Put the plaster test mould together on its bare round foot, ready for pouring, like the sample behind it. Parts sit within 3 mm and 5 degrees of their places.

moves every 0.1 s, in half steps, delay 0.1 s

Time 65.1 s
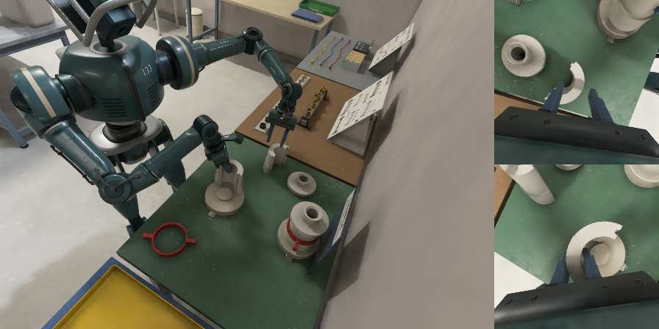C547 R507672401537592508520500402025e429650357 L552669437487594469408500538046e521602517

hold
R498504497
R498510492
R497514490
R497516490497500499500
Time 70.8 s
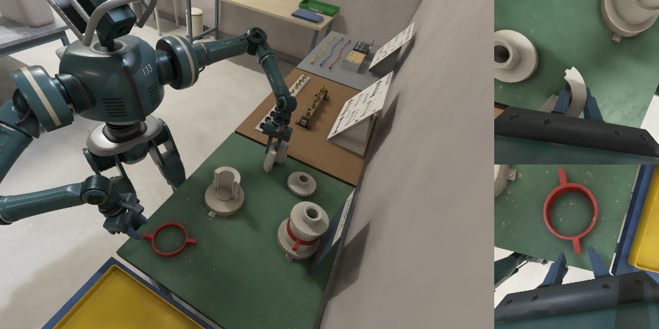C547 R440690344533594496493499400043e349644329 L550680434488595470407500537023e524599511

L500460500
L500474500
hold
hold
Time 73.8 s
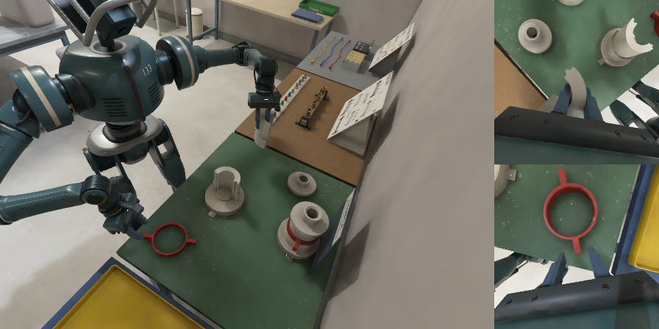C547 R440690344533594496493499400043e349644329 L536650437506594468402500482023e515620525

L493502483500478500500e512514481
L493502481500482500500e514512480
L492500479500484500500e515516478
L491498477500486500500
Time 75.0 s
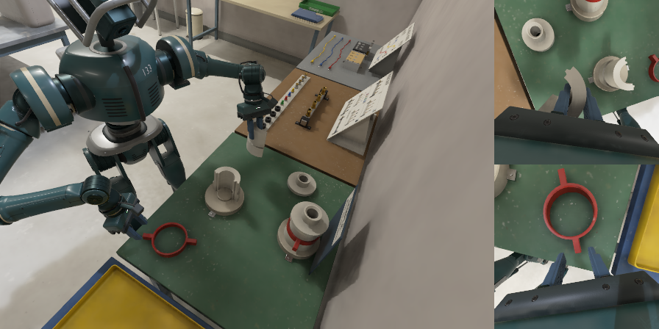C547 R440690344533594496493499400043e349644329 L528647419518594472415501448023e527630500

L487478470500490500500e518482455
L487478473500490500500e516480463
L490478478500490500500e513478471
L492480482500492500500e511480475
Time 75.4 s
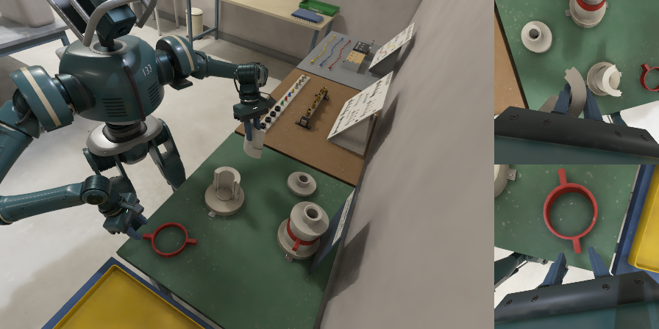C547 R440690344533594496493499400043e349644329 L526643414520594473418501442023e530627494

L492482486500494500500e509484479
L494486490500496500500e505488481
L496490493500496500500e504490491
L498494497
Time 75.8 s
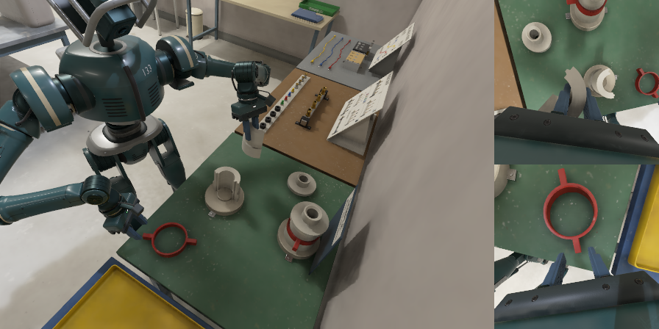C547 R440690344533594496493499400043e349644329 L525640411521594474421500439023e531623490

hold
hold
L495498491500494500500
L488498479502486499500e508492470
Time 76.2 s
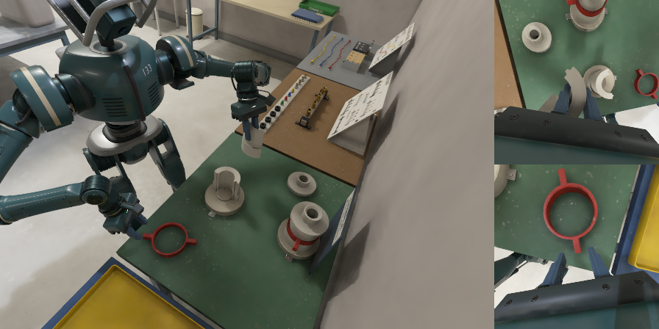C547 R440690344533594496493499400043e349644330 L525640410521594474422500438023e532623489

L478498462502478499500e511478447
L472498447500470500500e511470431
L465498439500464500500e508462419
L464498438500462500500e503456413
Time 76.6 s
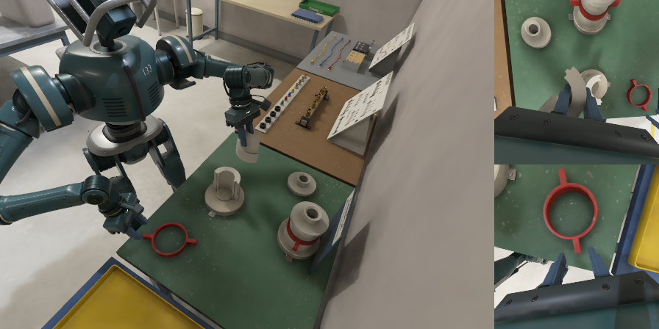C547 R440690344533594496493499400043e349644329 L519640400526594480437501423023e534617474

L464496438500462500500e497452416
L465498439500462500500e488450416
L465496439500462500500e484444421
L463502441500462500500e477446421
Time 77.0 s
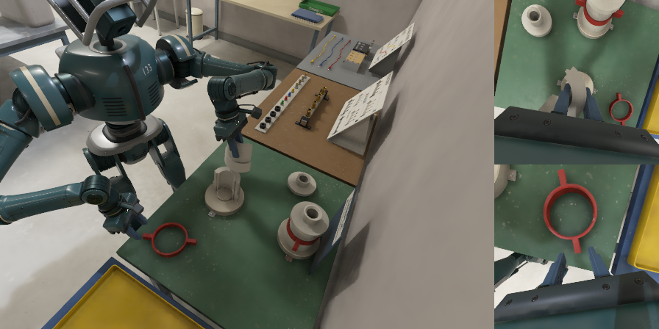C547 R440690344533594496493499400043e349644330 L513640389530594487457501410023e533609461

L464504438500462500500e471448422
L463512440500462500500e466450425
L468530449500464500500e466464434
L474546460500466500500e471484445
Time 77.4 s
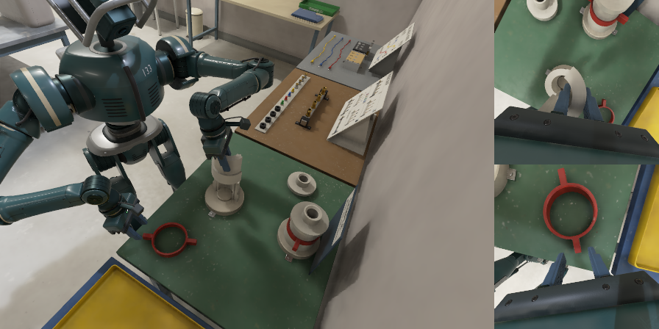C547 R440690344533594496493499400043e349644329 L505642376533594496483501401023e527599445

L486574476500478500500e484516465
L494594490
L500598504
L502586511
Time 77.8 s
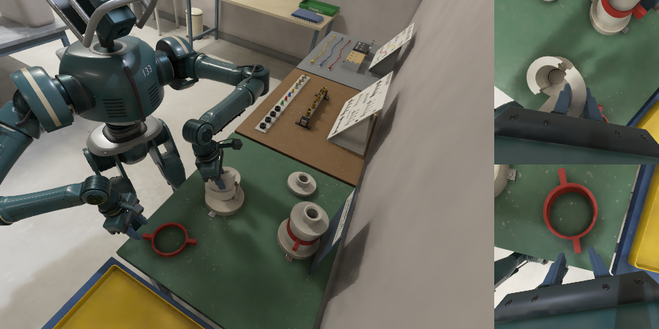C547 R440690344533594496493499400043e349645329 L503659372533594500497501400023e523601436

L505562513
L508540514
L505518509
L500504504
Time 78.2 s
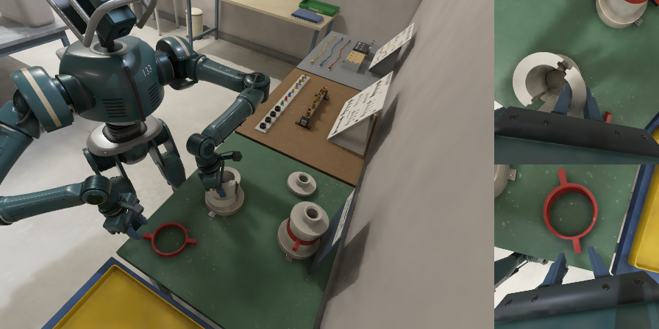C547 R440690344533594496493499400043e349644329 L504671374533594500496501400023e525608438

hold
hold
L501504502
L502512503
L503516505498500501500
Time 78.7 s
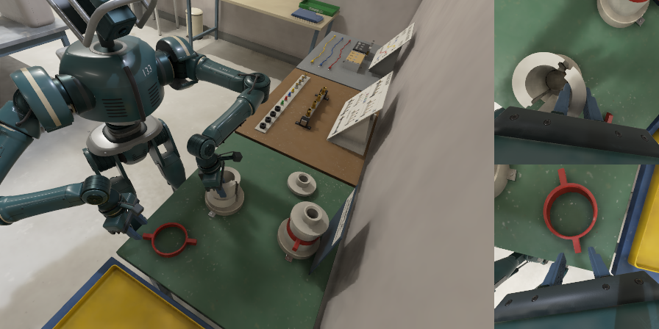C547 R440690344533594496493499400043e349644329 L504672375533594500496501400023e525609438

L503516505
L504514507
L505514504501500502500
L506508506
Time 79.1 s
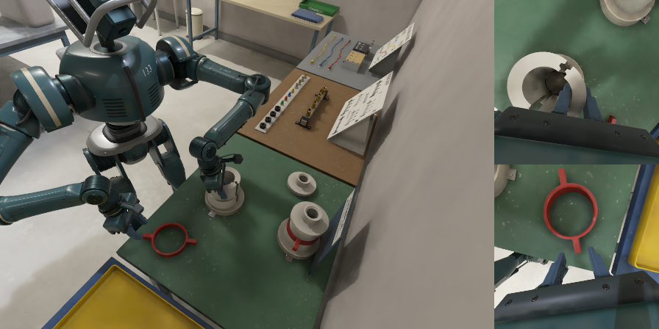C547 R440690344533594496493499400043e349645329 L505676376533594499496500400023e526611439

L505504509
L504500511
L503498510
L504498507
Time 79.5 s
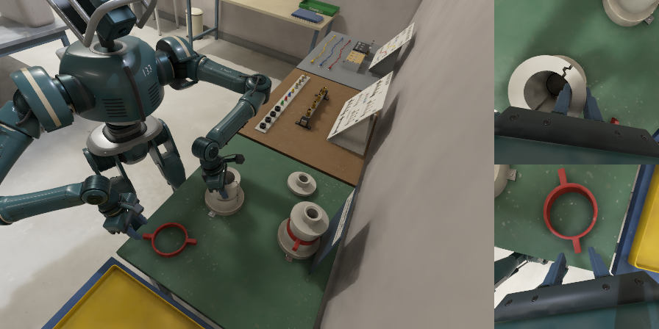C547 R440690344533594496493499400043e349645329 L506677377532595499496500400023e527612441

L502498503
L501500502
hold
hold
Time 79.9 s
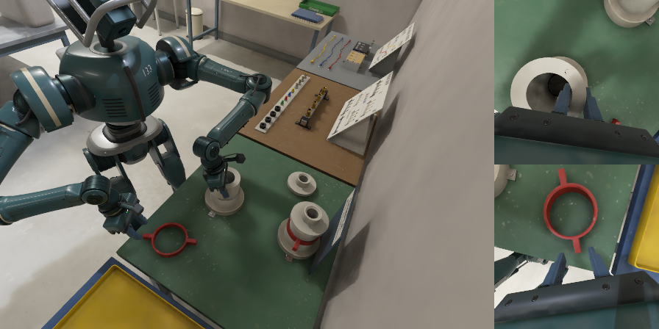C547 R440690344533594496493499400043e349645329 L507677378532595499496500400023e527612442

hold
L498500501500500500517
hold
hold
L500502500
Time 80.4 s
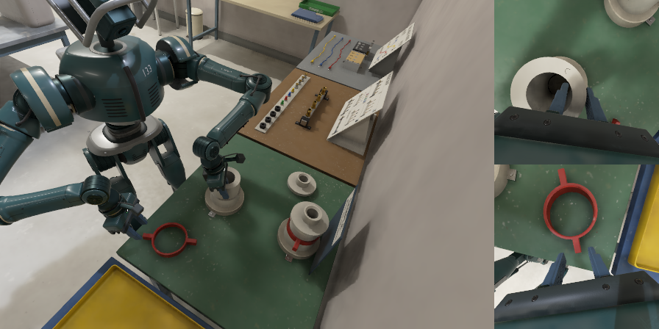C547 R440690344533594496493499400043e349644329 L507677378532595499496500400040e527612442

hold
hold
hold
R503512498 L496484500
R509526495 L489464502
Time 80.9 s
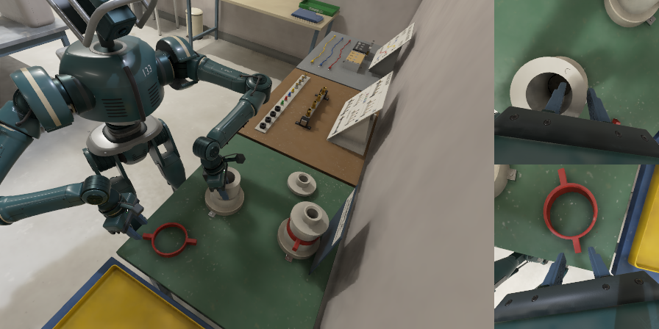C547 R440690344533594496493499400043e349645329 L507678378532595499496500400040e527612442

R512538497 L486438504500506500500
R514540496 L494424510500512500540
R512536497 L529436522500518500540
R511528498 L567464535500524500538
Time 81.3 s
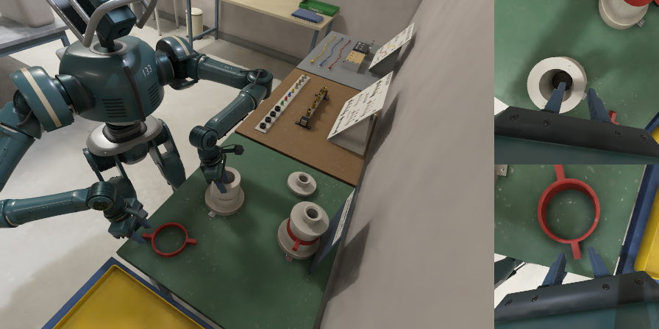C547 R443697343533594496493499400043e351648331 L505666379532595497492500400046e527606443

L589494541498528501500e527496591
R503504501 L593514541498528501500e523504595
L593526541501528502500e515510586
L594530538500528500500
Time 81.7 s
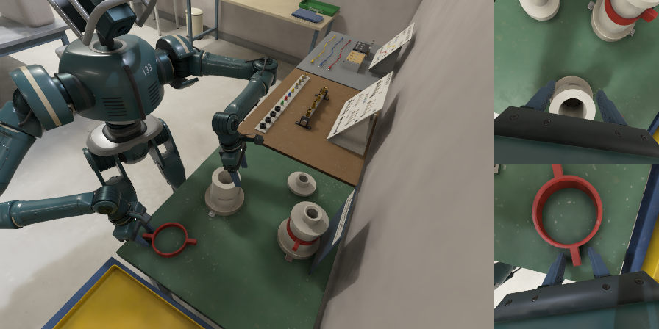C547 R444700343533594496493498400043e352649331 L521663387531595491474499404082e533604461

L594528538498528501500
L594530538500528500500
L594528538499528498500
L594528538498528497500
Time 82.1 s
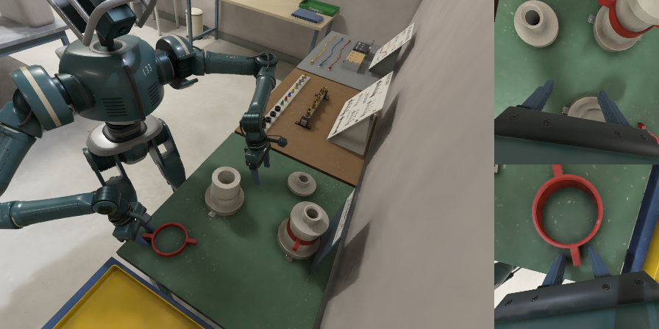C547 R444701343533594496493499400043e352649331 L540669395528595485455499411084e534608477

L594526538498526497500
L594528538498526497500
L593528536498528497500
L593528536498528497500e494508526
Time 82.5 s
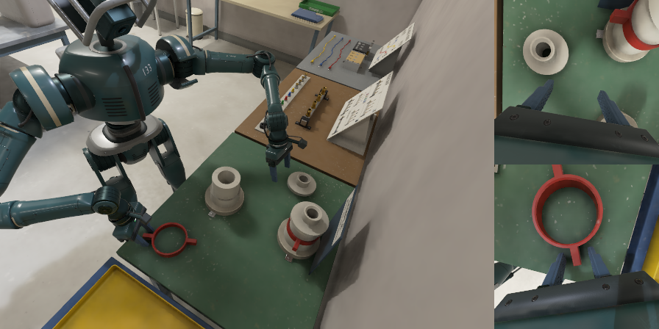C547 R444701343533594496493499400043e352649331 L562676404525594478437499423084e533612489

L586524533497526495500e498504513
L575522530498522497500
L555516523498516497500
L537510516499512498500
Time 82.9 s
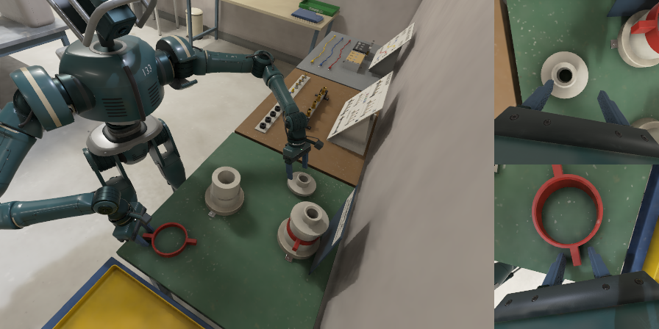C547 R444701343533594496493499400043e352649331 L577680410523594473425500434084e532613491

L518506508
hold
L500500500
hold
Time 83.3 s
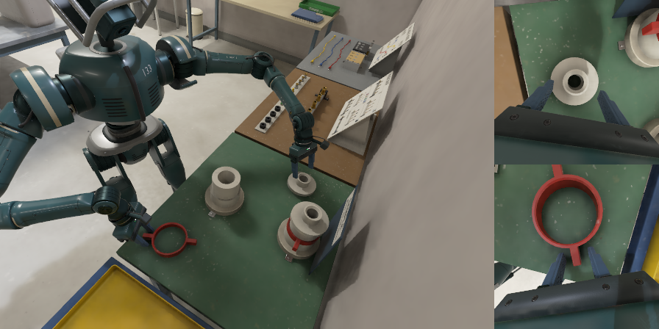C547 R444701343533594496493499400043e352649331 L582682412522593472422500438084e532614491

R500500500501502502460
R500500500501502502460
R500500500500500500460
hold
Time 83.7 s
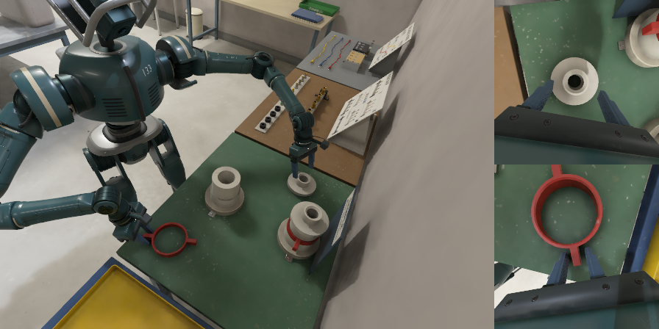C547 R444701343533594496492499400023e352649331 L582682412523593472422500438084e532614491

hold
hold
R500498500
R500488500
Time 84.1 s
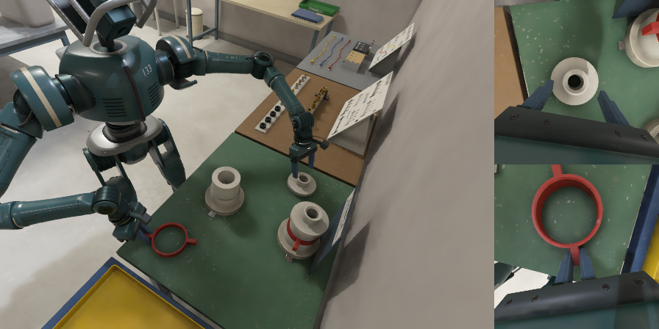C547 R444701343533594496492499400013e352649331 L582682412523593472422500438084e532614491

R500476500
R500460500
R500452500
R500456500
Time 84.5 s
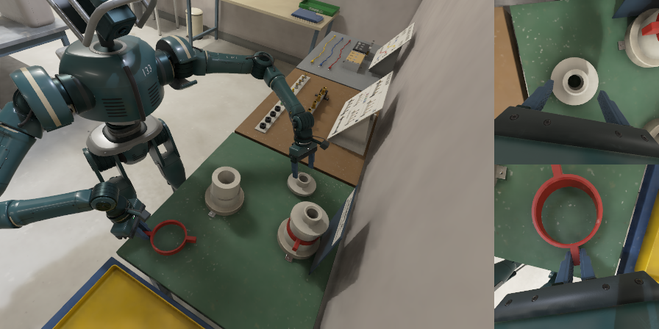C547 R444695343533594496492499400013e352648330 L582682412523593472422500438084e532614491

R500470500
R500484500
hold
hold
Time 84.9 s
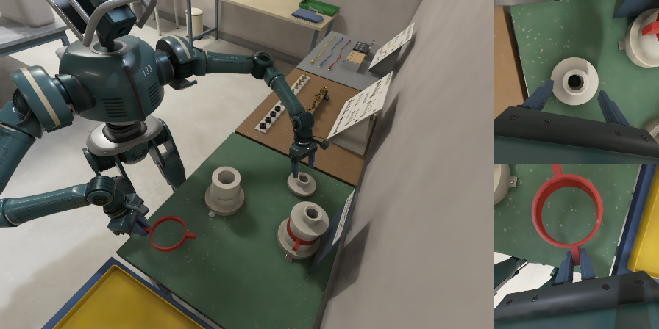C547 R444689343533594496492499400013e353646329 L582682412523593472422500438084e532614491

hold
R510490501500494500500
R520476502500486500500
R536460502499478498500
R547448505499470498500
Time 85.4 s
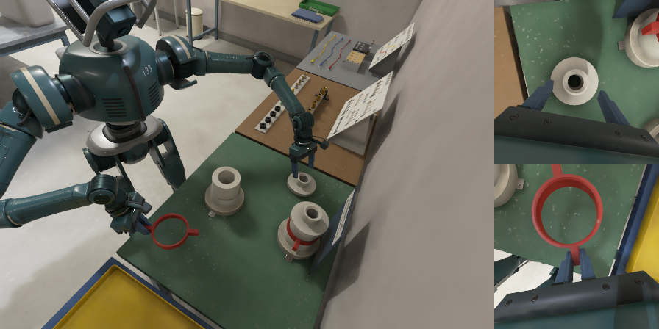C547 R447686343533595499499499400013e355646328 L582682412523593472422500438084e532614491

R553438508500466500500
R556434509500464500500
R559436510500462500500
R559436510500462500500
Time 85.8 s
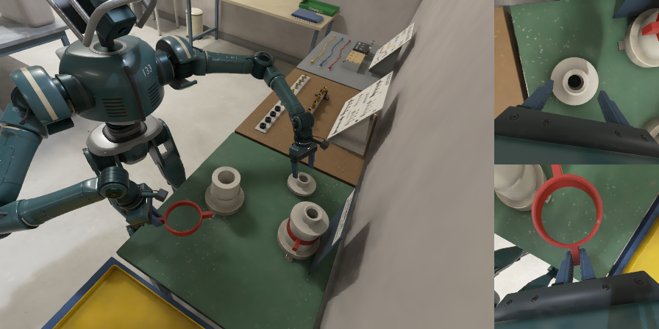C547 R458674345532595507523499403013e368644325 L582682412523593472422500438084e532614491

R562440515500464500500
R562444519499464498500
R564452527499462498500
R567460535500462500500
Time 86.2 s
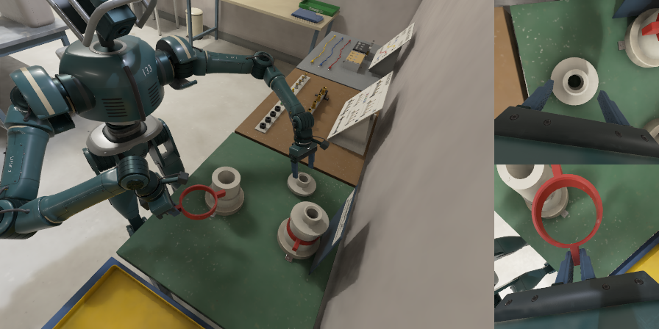C547 R471662348529595515549499413013e385639324 L582682412523593472422500438084e532614491

R567474544500464500500
R567486551502464499500
R562500559501464497500
R557510562499464498500
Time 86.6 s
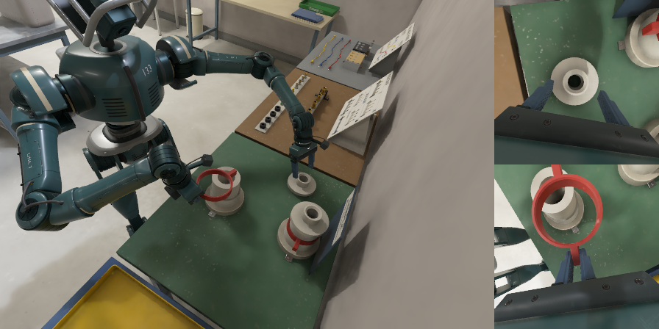C547 R485657358523595523570500429013e403634327 L582682412523593472422500438084e532614491

R552516558500466500500
R545518550502470499500
R530520536502478499500
R517518520499488498500
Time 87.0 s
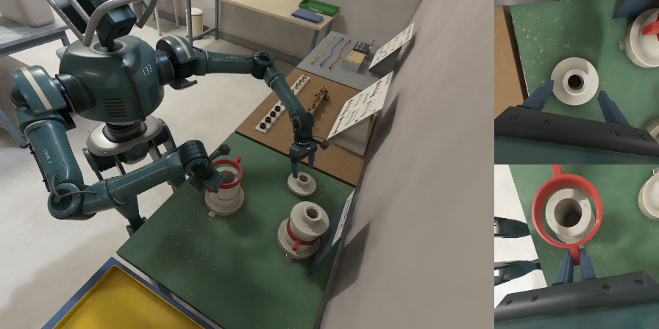C547 R495661370516595528586500449013e418633335 L582682412523593472422500438084e532614491

R507512508
hold
R500500500502500499500
hold
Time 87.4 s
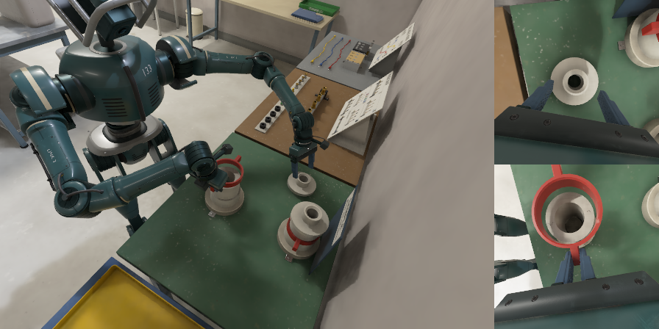C547 R496663371516595527587499450013e419634336 L582682412523593472422500438084e532614491

hold
R500504500
R500508500501500502500
R500510500
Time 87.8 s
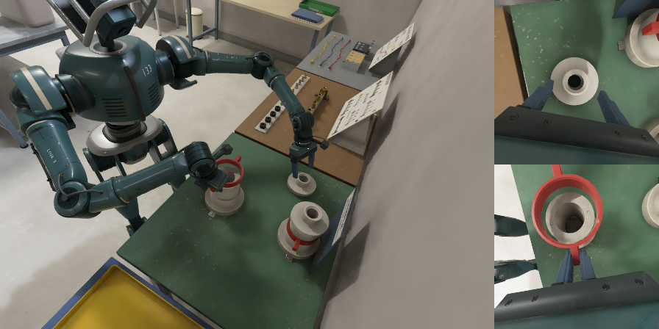C547 R496663371516595528587500450013e418634336 L582682412523593472422500438084e532614491

R501510502502498499500
R501512502
R498512501
R498512501
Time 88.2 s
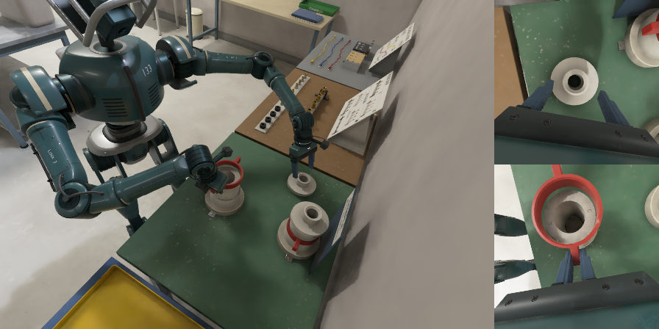C547 R496666371516594529587500451013e418635336 L582682412523593472422500438084e532614491

R500512500
R500516500
R500520500
R500528500
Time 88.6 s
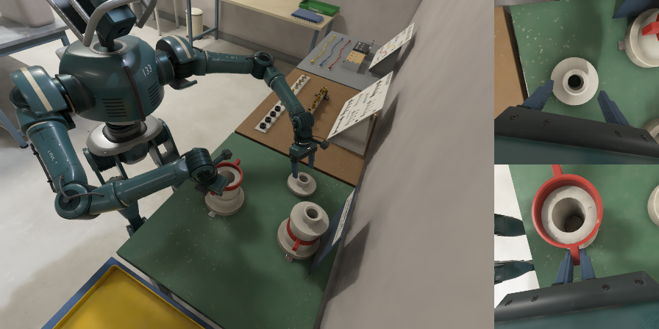C547 R496669371516594528587500451013e417637336 L582682412523593472422500438084e532614491

R500532500
R500536500
R500538500
R500538500
